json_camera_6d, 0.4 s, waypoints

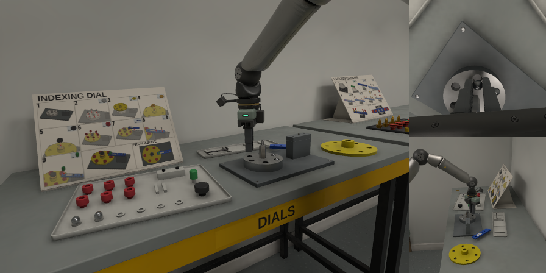R 139 33 709, 6 98 21, 35 -22 91, 14. Camera 260, -6 -97 -22
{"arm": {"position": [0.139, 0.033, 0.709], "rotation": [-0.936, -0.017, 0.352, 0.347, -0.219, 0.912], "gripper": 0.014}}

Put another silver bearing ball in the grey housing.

{"arm": {"position": [0.139, 0.037, 0.710], "rotation": [-0.936, -0.017, 0.352, 0.347, -0.221, 0.911], "gripper": 0.000}}
